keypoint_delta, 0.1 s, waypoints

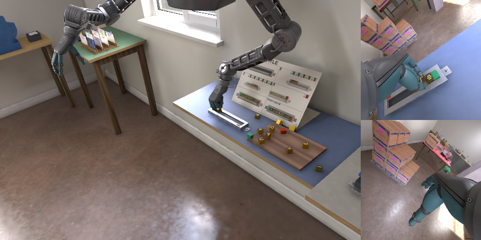R -544 461 1184, 0 100 0, -69 0 -72, 96, tips 15 -12 123, 21 106 124, 4 106 125, -13 107 122. L 90 854 1334, 14 98 11, 80 -18 58, 10, tips 15 -29 124, 15 -63 125, 6 -45 63, -10 -43 56. Base. Camera 891, -8 56 83, 99 14 0

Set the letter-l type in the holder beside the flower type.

R500501500 L501503500486504490502500502t501486497i502514496m500500500r500500500 B500500500
